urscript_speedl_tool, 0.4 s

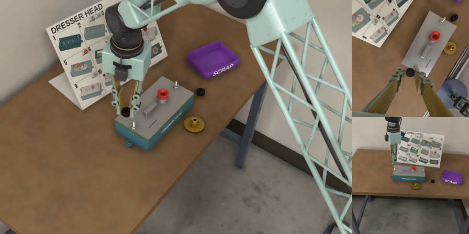R -73 1097 1014, -1 100 0, 97 1 -24, 28. Camera 1249, 5 74 67, 100 -7 0

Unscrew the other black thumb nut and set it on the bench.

speedl(in_tool([-0.017, -0.174, 0.094, 0.00, 0.00, 0.00]), a=5)
rq_move(229)
